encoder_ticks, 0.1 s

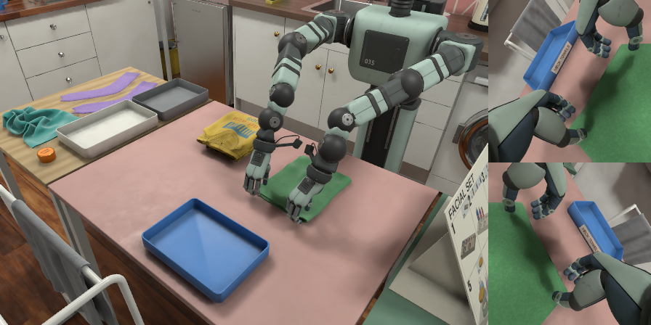R joints 94 2 55 42 46 -11 -47, 670 -87 828, -17 -3 -99, 98 14 -17, 32, tips 13 17 104, 18 61 106, 4 61 106, -11 62 102. L joints 89 -8 49 22 42 -24 -55, 684 57 828, -15 4 -99, -94 29 16, 32, tips 13 -17 105, 17 -61 105, 3 -62 105, -10 -62 103. Torso joints 701. Base. Camera 1354 400 1534, -63 -51 -59, -63 78 0
3121,2070,2669,2522,2570,1928,1519,32,13,17,104,18,61,106,4,61,106,-11,62,102,3065,1962,2603,2302,2523,1771,1421,32,13,-17,105,17,-61,105,3,-62,105,-10,-62,103,701,0,0,2048

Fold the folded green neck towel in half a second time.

3103,2062,2660,2503,2557,1925,1517,32,13,17,104,18,61,106,3,61,106,-11,63,102,3041,1944,2563,2264,2497,1743,1440,32,13,-18,105,18,-62,106,3,-62,105,-11,-63,103,701,0,0,2048
